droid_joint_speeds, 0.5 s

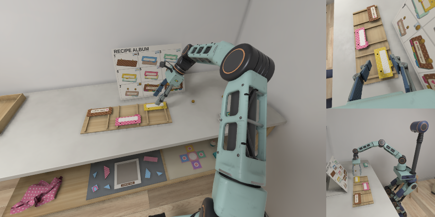R joints 25 53 35 67 8 70 -98, 637 93 81, -4 57 -82, 100 7 0, 68. Torso joints 237. Base. Camera 3 127 579, 73 -7 -68, -10 -99 0

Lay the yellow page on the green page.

[-0.03, 0.02, 0.00, -0.01, 0.00, -0.02, 0.02, 0.50, 0.000, 0.000, 0.000, 0.000]
